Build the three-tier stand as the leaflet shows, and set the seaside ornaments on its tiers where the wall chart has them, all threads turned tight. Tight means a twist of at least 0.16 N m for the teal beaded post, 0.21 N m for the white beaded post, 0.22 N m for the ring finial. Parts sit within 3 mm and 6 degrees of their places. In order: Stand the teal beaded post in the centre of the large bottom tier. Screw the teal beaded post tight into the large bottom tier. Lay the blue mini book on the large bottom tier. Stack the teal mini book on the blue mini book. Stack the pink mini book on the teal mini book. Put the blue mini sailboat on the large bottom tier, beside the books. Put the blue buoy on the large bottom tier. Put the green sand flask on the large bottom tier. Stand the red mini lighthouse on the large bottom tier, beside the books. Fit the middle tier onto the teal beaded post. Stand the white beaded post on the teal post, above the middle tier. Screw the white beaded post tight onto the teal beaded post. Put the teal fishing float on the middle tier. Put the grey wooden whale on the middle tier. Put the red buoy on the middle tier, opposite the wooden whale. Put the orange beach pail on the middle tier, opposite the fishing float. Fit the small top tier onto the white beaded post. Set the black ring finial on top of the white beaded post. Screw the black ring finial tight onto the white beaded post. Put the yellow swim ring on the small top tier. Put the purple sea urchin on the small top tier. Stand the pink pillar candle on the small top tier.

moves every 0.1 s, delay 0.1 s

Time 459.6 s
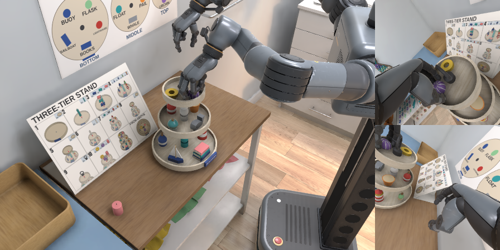C543 R496671545500600500412500452027t517516623i526576625m506544574r487540566e598610595 L503674476501600501579499562038t517481624i526426625m506426625r487460566e552611405

L500487500
L499476498t500501500i500499500m500499500
L494474493e507488495
L488478486m500499500
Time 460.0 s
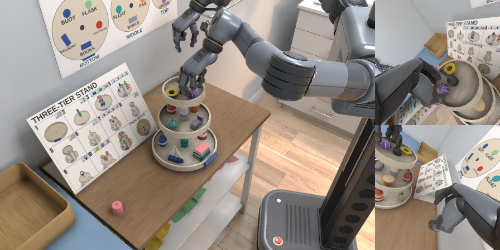C543 R496671545500600500412500452027t517516623i526576625m506544574r487540566e598610595 L502667474501600501579499562039t517481624i526425625m506426625r487460566e553608404

L477489475500501500500
L468499466
L464508462500501500500
L465514463500502500500
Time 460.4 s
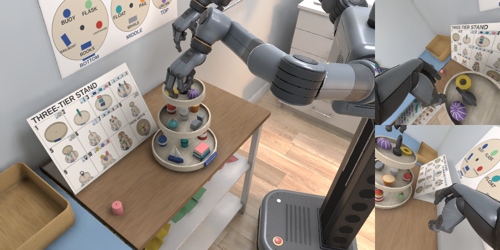C543 R496671544500600500412500452027t517516623i526576625m506544574r487540566e598610595 L488666459501600501580499560040t517481624i526425625m506425625r487460566e556609397

L468523467e503510489
L472531470e501511492
L474535473500501501500e499514494
L475537474e498517495
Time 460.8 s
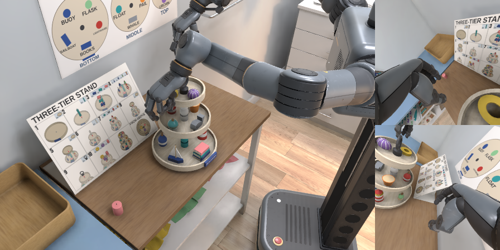C543 R496671545500600500412500452027t517516623i526576625m506544574r487540566e598610595 L477677448501600501581499559040t517481624i526425625m506425625r487460566e557614394

L475539473500501500500e497518497
L475539474500501501500e496516500
L475538474500501501500
L475538474500502501500
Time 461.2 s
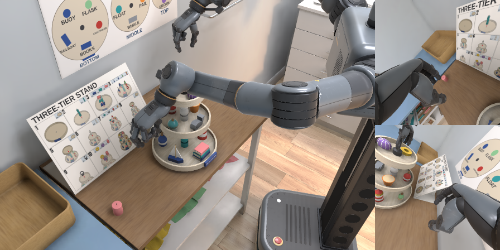C543 R496671544500600500412500452027t517516623i526576625m506544574r487540566e598610595 L465693436501600500582499558040t517481624i526425625m506425625r487460566e555622394

L475539474
L475538474
L475538474501501501500
L475539475e491523514
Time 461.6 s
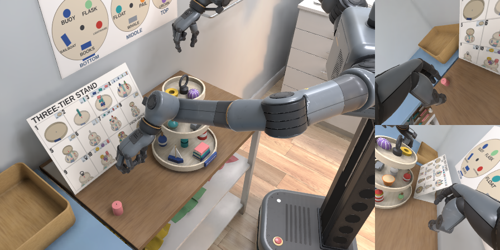C543 R496671544500600500412500452027t517516623i526576625m506544574r487540566e598610595 L454710424501600501583499556040t517481624i526425625m506425625r487460566e552632397

L475538475500501501500
L475536476
L479532479500501501500
L484525484
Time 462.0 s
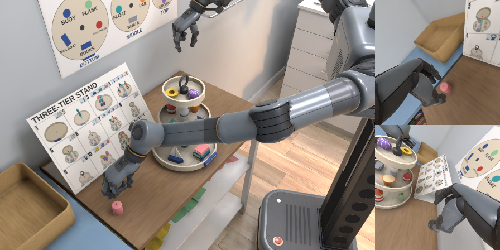C543 R496671545500600500412500452027t517516623i526576625m506544574r487540566e598610595 L444725413501600501584499555040t517482624i526425625m506425625r487460566e548644406

L491514491
hold
hold
hold
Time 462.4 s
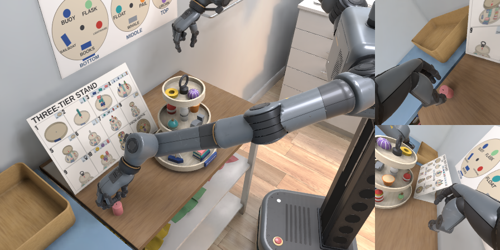C543 R496671545500600500412500452027t517516623i526576625m506544574r487540566e598610595 L442729410500600501584500555040t517481624i526425625m506425625r487460566e547648410

hold
hold
L499501501
hold
hold
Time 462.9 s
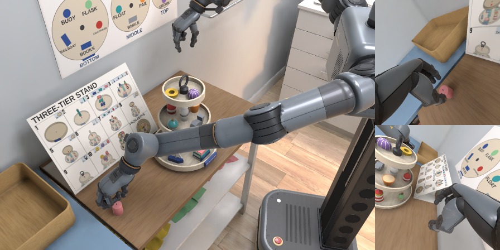C543 R496671544500600500412500452027t517516623i526576625m506544574r487540566e598610595 L441729411500600501584500555040t517482624i526425625m506425625r487460566e547649410

hold
L500510500
L500520500
L501523501
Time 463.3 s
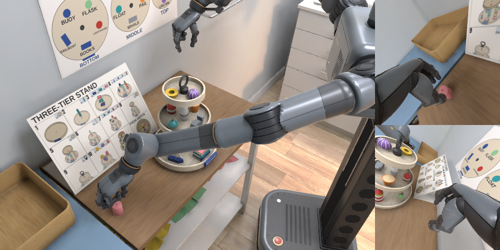C543 R496671544500600500412500452027t517516623i526576625m506544574r487540566e598610595 L442732411500600501584500555040t517482624i526425625m506425625r487460566e547652413

L500518500
L500511500
hold
hold
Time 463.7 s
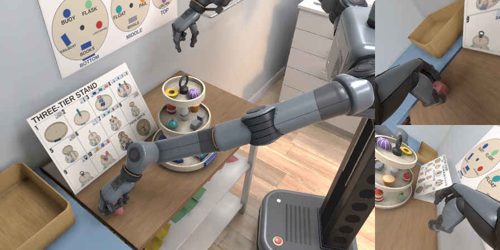C543 R496671545500600500412500452027t517516623i526576625m506544574r487540566e598610595 L441738411500600501584500555040t517481624i526425625m506425625r487460566e548657417

Lt500496500i500505500m500503500
Lt500493500i499507500m500506500
Li499507500
Lt500494500i499507500m500506500
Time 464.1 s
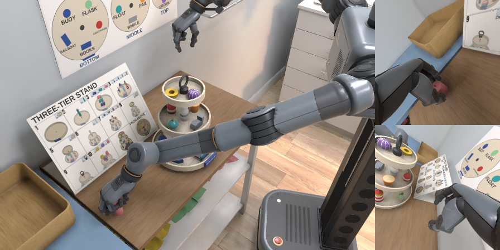C543 R496671545500600500412500452027t517516623i526576625m506544574r487540566e598610595 L441738411500600501584500555030t517477624i526431625m506429625r487460566e548657417

Lt500495500i499507500m500506500
Lt500498499i500503499m500501499
Lt501494498i500503498m500502498
Lt501489497i500504498m500503498r500500497
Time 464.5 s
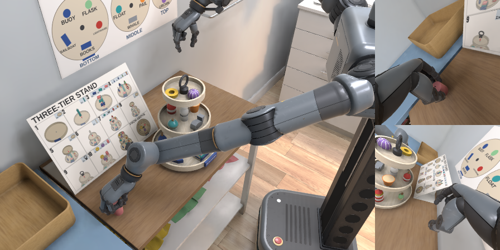C543 R496671545500600500412500452027t517516623i526576625m506544574r487540566e598610595 L441738411500600501584500555026t516476624i525435625m506432625r487460566e548657417

Lm500504499
Lt501492498m500503499r500500497
Lr500500497
Lr500500497
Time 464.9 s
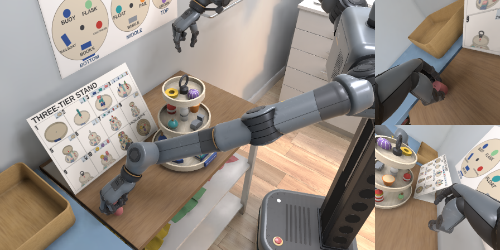C543 R496671545500600500412500452027t517516623i526576625m506544574r487540566e598610595 L441738411500600501584500555025t517474623i525434625m506432624r487460562e548657417

Lr500500497
hold
Lr500499498
hold
L500499500
Lr500499499
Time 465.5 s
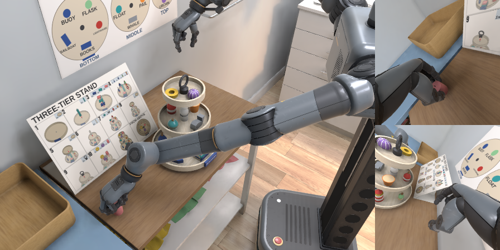C543 R496671545500600500412500452027t517516623i526576625m506544574r487540566e598610595 L441738411500600501584500555025t517474623i525434625m506432624r487459558e548657417

hold
hold
L503483503500502500500
L507467509500504500500e500461464
L513459517500507500500
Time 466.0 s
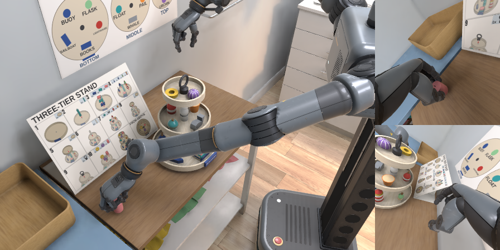C543 R496671545500600500412500452027t517516623i526576625m506544574r487540566e598610595 L442732413500600500585500552025t517474623i525434625m506432624r487458558e548649409

L519459525500510499500t501491498i500505499m500504499r500499499
L521459529500511499500t501490498i500506499m500505499
L521459530500512500500t501489498
L520460530501512500500e511472481
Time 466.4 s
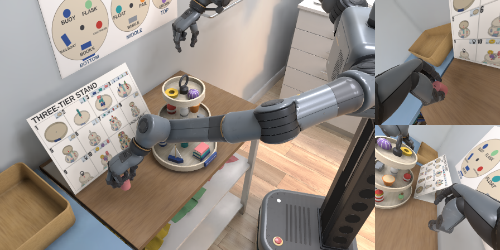C543 R496671545500600500412500452027t517516623i526576625m506544574r487540566e598610595 L451714424499600500592501538025t517474623i525435625m506432625r486457557e552634397

L520459530501512499500e509473487
L521460529500512499500m500505498e510474489
L521459529500512499500
L520459530500512499500
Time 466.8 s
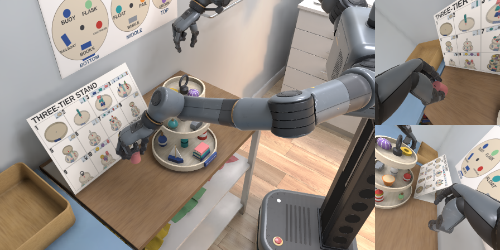C543 R496671544500600500412500452027t517516623i526576625m506544574r487540566e598610595 L460697437499600500598500521024t517474624i525435625m506432625r486457557e556623391

L520459530500512499500
L520460530500512499500
L521460530500512499500
L521459529500512499500
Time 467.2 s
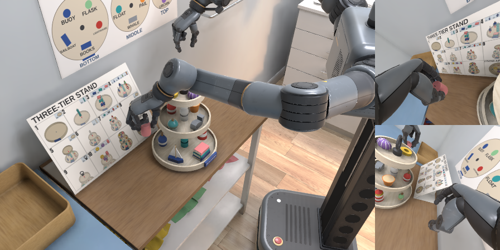C543 R496671544500600500412500452027t517516623i526576625m506544574r487540566e598610595 L468679450500600500600500503024t517474624i525435625m506432624r486457557e560616389

L520460529501511499500e505483501
L520460530501511499500e504482503
L521460531500512500500e503484504
L521462531500513500500
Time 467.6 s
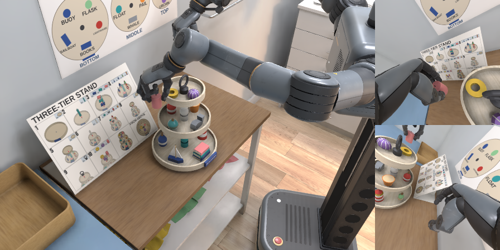C543 R496671545500600500412500452027t517516623i526576625m506544574r487540566e598610595 L477662463500600501599500486024t517474624i525435625m506432624r486457557e562609390

L522464532500513499500
L524469535500514499500
L526476538500515500500
L527490540500516500500e496493511
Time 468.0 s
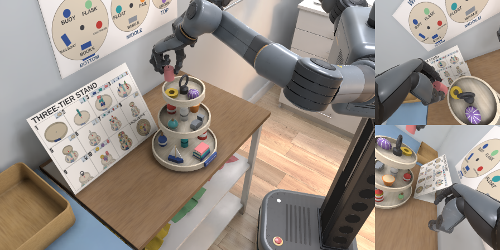C543 R496671544500600500412500452027t517516623i526576625m506544574r487540566e598610595 L488649479500600501594500465024t517474624i525435625m506432624r486457557e561605393

L527504540500516500500e494496512
L522520532500512499500
L514531521500508499500
L506536509501504500500
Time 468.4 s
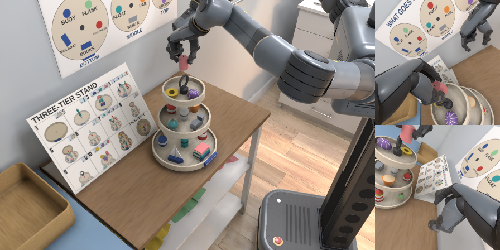C543 R496671545500600500412500452027t517516623i526576625m506544574r487540566e598610595 L497656493501600500586499448024t517474624i525435625m506432624r486457557e558606397

L502531502
L501519499
hold
hold
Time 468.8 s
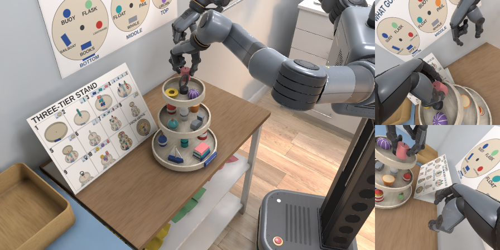C543 R496671544500600500412500452027t517516623i526576625m506544574r487540566e598610595 L497665493501600501585500447024t517474624i525435625m506432624r486457557e557609397

hold
L500507500
L500514500
L500513500
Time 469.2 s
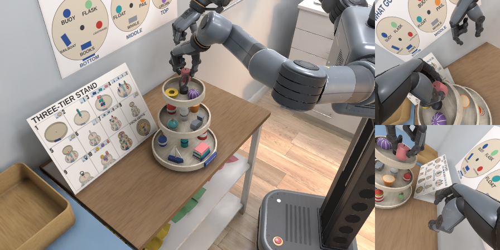C543 R496671545500600500412500452027t517516623i526576625m506544574r487540566e598610595 L498667493501600501585500447024t517474624i525435625m506432624r486457557e556611397

L500508500t501492498i500505499m500504499
L501505500500501500500t500497500i500502500m500501500
Lt500501500i500499500m500499500
Lt500501500i500499500m500499500
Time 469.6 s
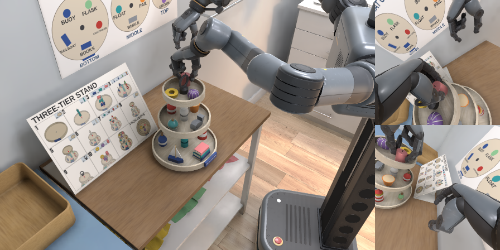C543 R496671545500600500412500452027t517516623i526576625m506544574r487540566e598610595 L498670493501600501585500447026t516476624i525434625m506431625r486457557e556612397

Lt500501500i500498500m500498500
Lt500502500i500497500m500497500
Lt500505500i501494500m500495500r500501501
Lt500504500m500497500r500501505
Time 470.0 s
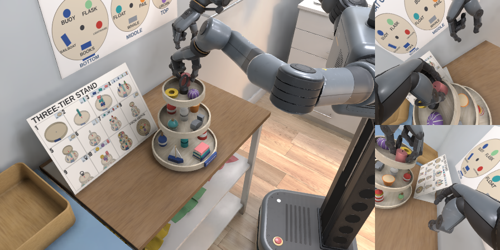C543 R496671545500600500412500452027t517516623i526576625m506544574r487540566e598610595 L498670493501600501585500447033t516478624i526430625m506428625r486457557e556612397

Lt500502500r500502506
Lr500502506
Lr500501505
hold
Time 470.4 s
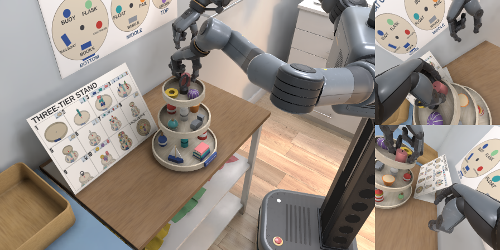C543 R496671545500600500412500452027t517516623i526576625m506544574r487540566e598610595 L498670493501600501585500447037t516480624i526427625m506426625r487460564e556612397

Lr500500502
hold
hold
L500487500e503492500
L500475498t501501500i500498500m500499500e506487499
